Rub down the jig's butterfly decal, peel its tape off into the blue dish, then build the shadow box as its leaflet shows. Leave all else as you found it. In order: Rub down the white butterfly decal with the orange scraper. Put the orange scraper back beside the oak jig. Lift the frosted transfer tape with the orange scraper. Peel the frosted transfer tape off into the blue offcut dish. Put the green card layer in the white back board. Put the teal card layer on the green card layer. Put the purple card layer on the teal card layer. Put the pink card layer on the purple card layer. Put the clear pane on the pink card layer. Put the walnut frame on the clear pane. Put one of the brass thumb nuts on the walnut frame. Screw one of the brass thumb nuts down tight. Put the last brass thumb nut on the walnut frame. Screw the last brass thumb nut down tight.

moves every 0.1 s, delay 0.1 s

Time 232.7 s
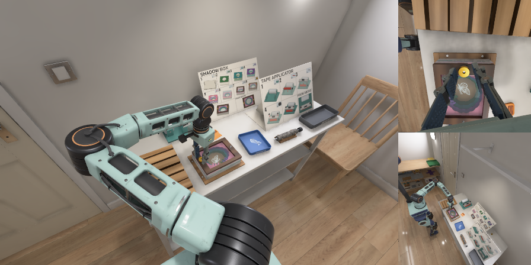C547 R502673375500600500429500570035e440587317 E471546

R499500500501479500500e499502498
R500500500500457500500e499503499
R501500500500447500500
R500499500500447501500e501499502
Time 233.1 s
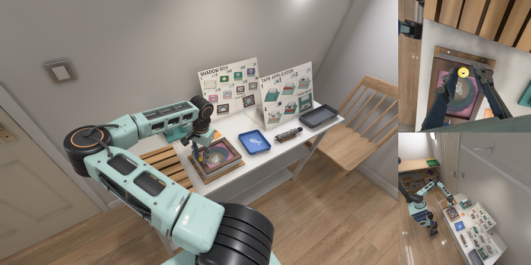C547 R502673375500600500410500543035e439587316 E471546

R500500500500445500500
R500500500500445500500e500500500
R499500500500444500500
R500500500500446500500e500499500
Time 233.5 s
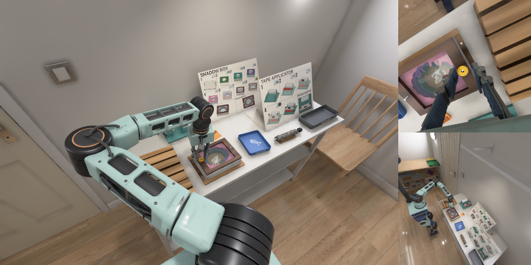C547 R502673375500600500407500462035e439588317 E471546

R500500500500446500500
R500500500500445500500e500500500
R500500500500444500500
R500500499500446500500e500498499
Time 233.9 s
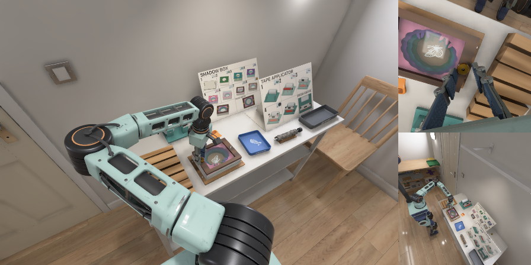C547 R502673375500600500466500406035e439587317 E471546

R500500499500446501500e500501500
R500500500500445501500
R500500500501445500500e500496499
R500500500501445500500e500498499
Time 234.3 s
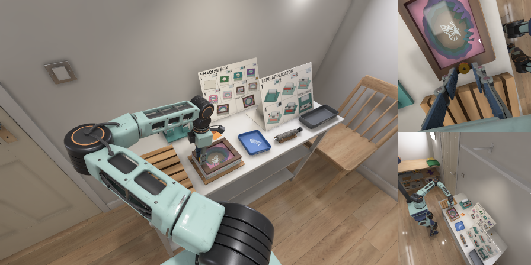C547 R502673375500600500547500412035e440586317 E471546

R500500500500445500500e500499500
R500500500500446500500e501499501
R500500500500446500500
R500500499500444500500e500497499
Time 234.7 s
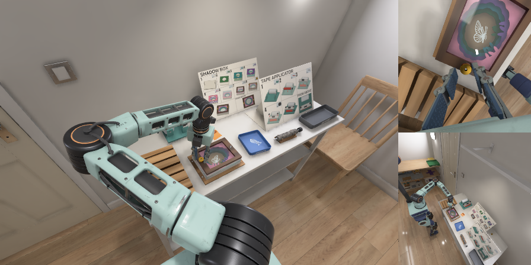C547 R502673375500600500597500476035e440585317 E471546

R500500500500444500500e500500500
R500499500500446500500
R500500500500446501500e501496501
R501500499500446501500e501499501
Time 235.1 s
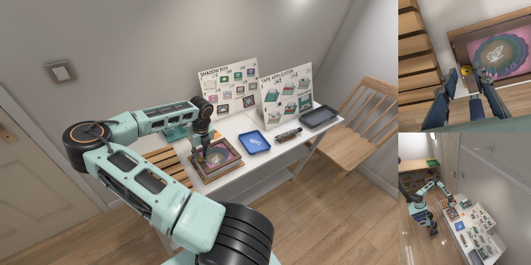C547 R502673375500600500582500557035e440583317 E471546

R500500500500445500500
R500499500500445500500e500498500
R500500500500444501500
R500501500500447501500e500497500
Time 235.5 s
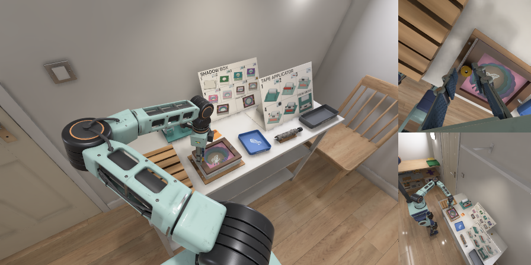C547 R502673375500600500513500599035e440582317 E471546

R500500500500465500500
R500500500500484500500
R500500500500494500500
R500500500500496500500
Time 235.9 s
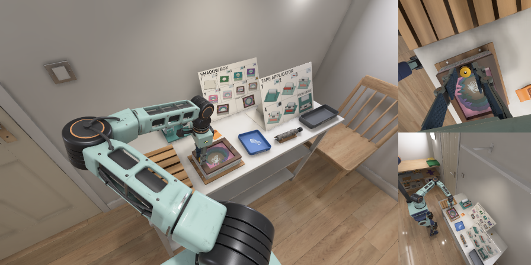C547 R502673375500600500460500592035e441581317 E471546

R500500500500496500500
R500500500500495500500
R500500500500495500500
R503502497499497500500e503493503
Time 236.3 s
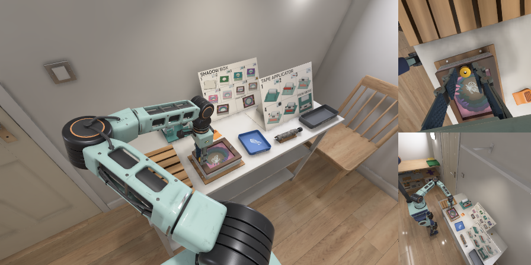C547 R502673375500600500453500588035e441581317 E471546

R511509489496501499500e521457514
R512510487495501499500e543422521
R504503494498495500500e558414516
R496493503502491500500e558426506
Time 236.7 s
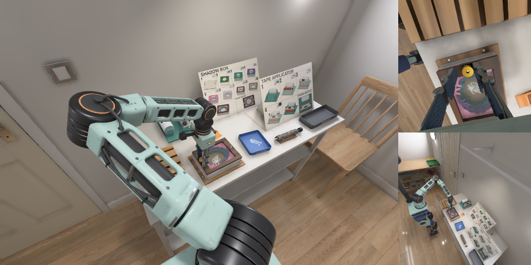C547 R504675373500600497452502587039e450563321 E471546

R495491505503492499500e534460500
R497493504502494499500e515483499
R499499501500495500500e505495501
R500500500499495500500e505497502
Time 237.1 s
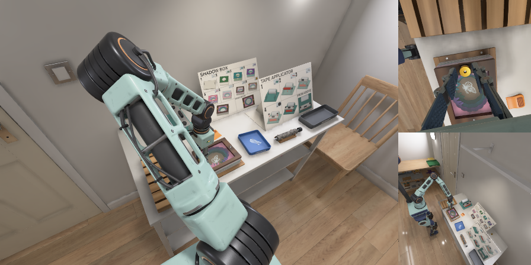C547 R502673375500600501441500581035e466542323 E471546

R500500500499495500500
R500500500500495500500
R500500500500496500500e506496500
R500500499500496500500e508495501
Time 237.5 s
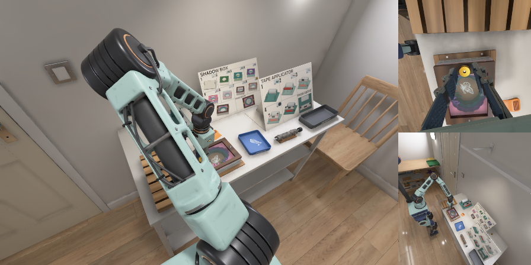C547 R502673375500600500435500576035e468541324 E471546

R501500500500495500500e509494502
R500500500500495500500e510494502
R500500500500496500500e511494502
R501501499500488500500e529485506
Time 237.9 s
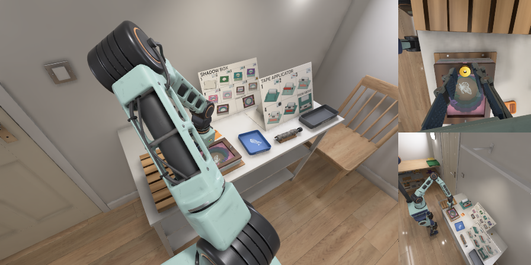C547 R502673375500600500430500571035e472538325 E471546

R501501498499474500500e554476510
R502499500500466500477e562478510
R500498503501473501500e545486506
R499499502500488501500
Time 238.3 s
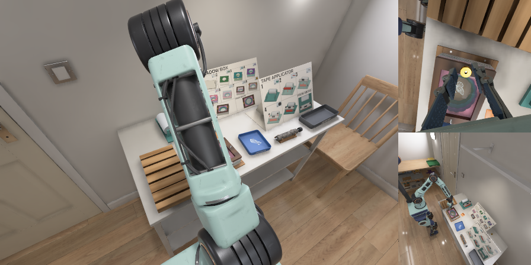C547 R502673374500600500410501544033e491530328 E471546

R500500500500497500500
hold
R500500500500515500500
R500500500500537500500
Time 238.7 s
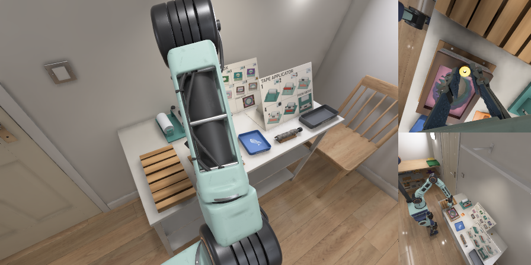C547 R502673375500600500406500534024e495529329 E471546

R500500500500551500500
R500500500500555500500
R500500499500554500500
R500500499500555500500
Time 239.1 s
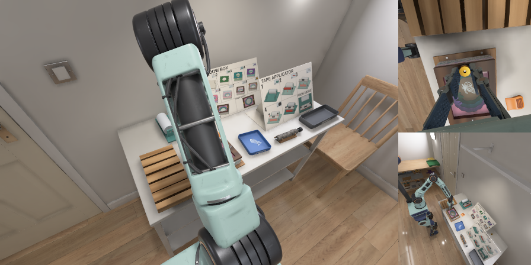C547 R502673375500600500449500586024e488531328 E471546

R500499499500555499500
R500499499499554499500
R500499499499555500500
R500499498500554500500
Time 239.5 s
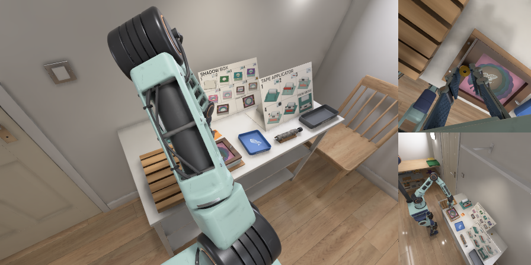C547 R502673375500600500530500595024e479535326 E471546

R500499498500554500500
R499499498499554500500
R499499498499555500500
R499499498499554500500
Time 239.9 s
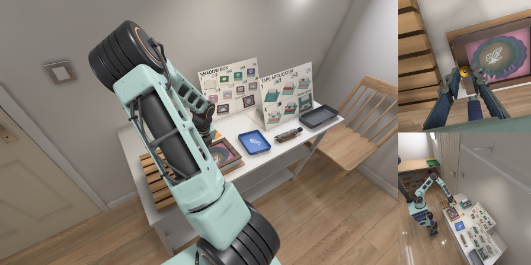C547 R502673375500600501591500541024e470539324 E471546

R498499498499554500500
R498499498499554500500
R498499498499556500500
R497499498499554501500
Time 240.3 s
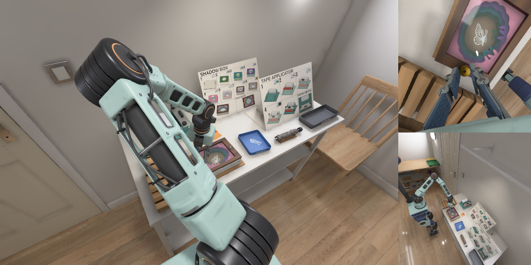C547 R503673375500600501592500460024e463545323 E471546

R497499498499554501500e484516496
R497499498499554501500
R496499498499555500500
R496499499499555500500
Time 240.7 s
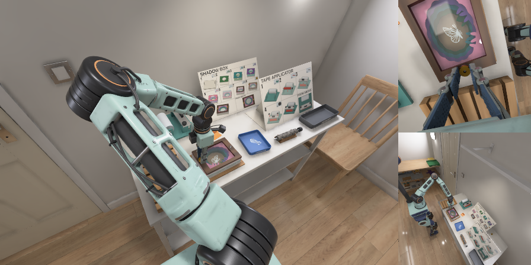C547 R503673375500600501531500405024e456552322 E471546

R496500499500555501500
R496500499500555501500
R496500500500554501500e491513498
R496500500500554501500e491513498
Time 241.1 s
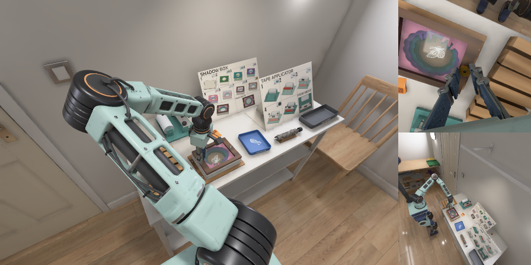C547 R503673375501600500450501413024e451557320 E471546

R497500500500554501500e493511498
R497500500500554501500
R497500500500555501500
R497500500500554501500e493511498
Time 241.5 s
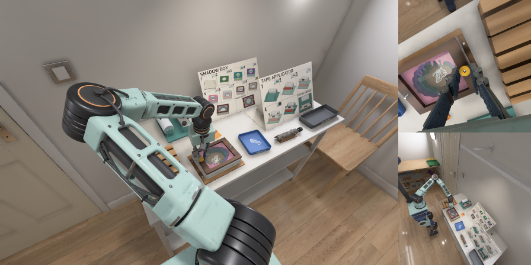C547 R503673375501600500402501479024e448563320 E471546

R497500500500546501500
R498500500500531500500
R498500499500521500500
R498500499500519501500
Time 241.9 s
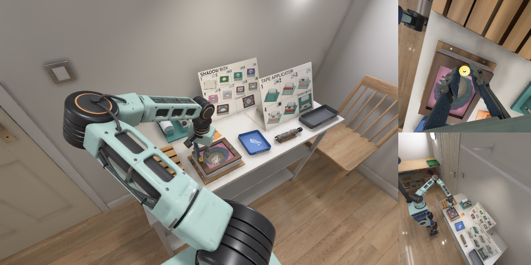C547 R503673375501600500410500543024e446567319 E471546

R498500499500519501500
R498500499499518501500e491522498
R497500499499515501500e484541495
R497500500500508500500e489531496
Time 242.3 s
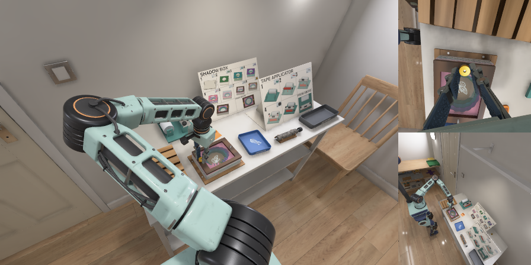C547 R502673375500600500424500565024e444571319 E471546

hold
R498500500
hold
R498500500500500501516
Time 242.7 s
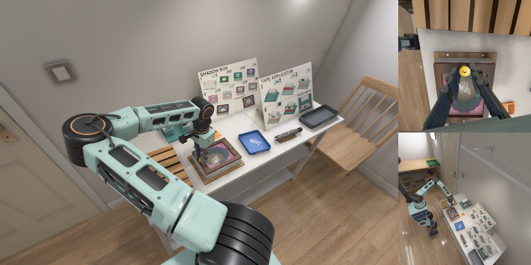C547 R503673375500600500429500570024e441579317 E471546

hold
hold
hold
hold
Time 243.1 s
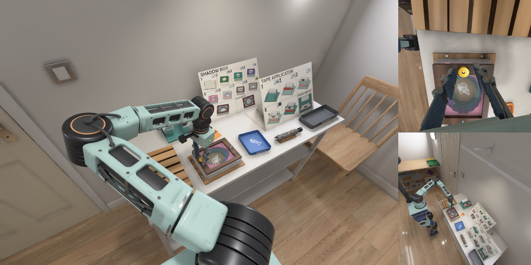C547 R502673375500600500429499570041e441579318 E471546

hold
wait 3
R500500500500476500495
R500500500500451500500e501496500
R500500500500441500500
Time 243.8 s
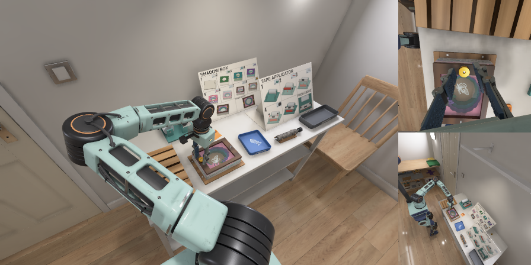C547 R502673375500600500420500560040e442578318 E471546

R500500500500442500500e501495500
R501500500500442500500
R501500500500441500500e501495500
R500500500501442500500
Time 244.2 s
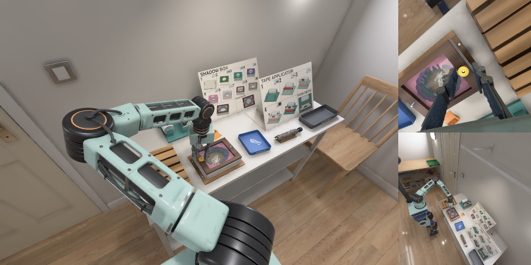C547 R502673375500600500403500475036e443575318 E471546

R499500500501441500500e502494500
R500499500500441500500
R500500500500446500477e502495501
R500500500500467500500
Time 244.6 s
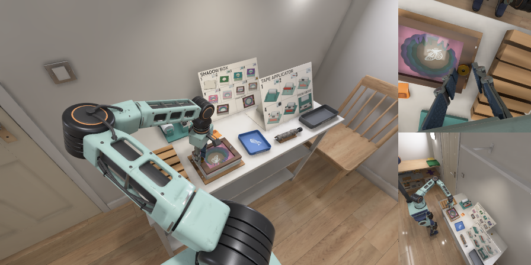C547 R502673375500600500459500409035e444572318 E471546

R500500500500488500500
hold
hold
hold
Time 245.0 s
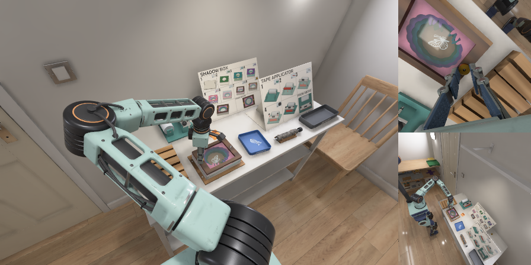C547 R502673375500600500489500401024e444572319 E471546

R500500499500505500500
R500500499500526500500
R500500499499548500500e497507499
R500500498499557500500
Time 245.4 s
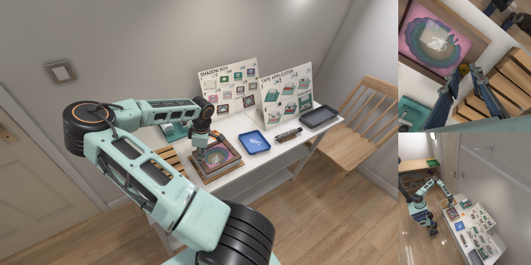C547 R502673375500600501473501404025e444572318 E471546

R500500498499561500500e497508499
R500500498499561500500
R499500498499561501500e498507500
R498500498499561501500
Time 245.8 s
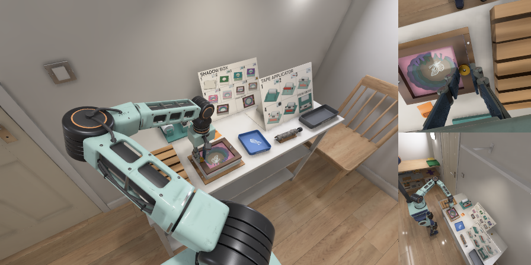C547 R503673375501600501409501458025e442575318 E471546

R498500499499556501500e498506500
R498500500500534500500
R498500500500512500500
R498500500500504501500
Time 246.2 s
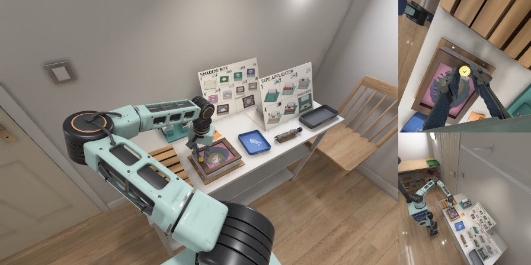C547 R503673375501600500404501529025e441578318 E471546

hold
R498500500500501501516
hold
hold
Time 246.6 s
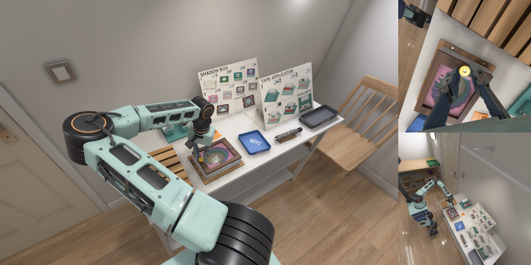C547 R503673375501600500405501532024e442578318 E471546

hold
hold
hold
R500486500500488500500
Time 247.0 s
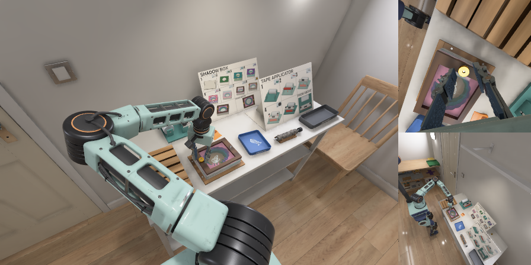C547 R502673375500600500405500532040e442578318 E471546

R499473502502478501500
R491468509510493506500
R482472518518514511500e498475482
R477478523521526514500e494482477
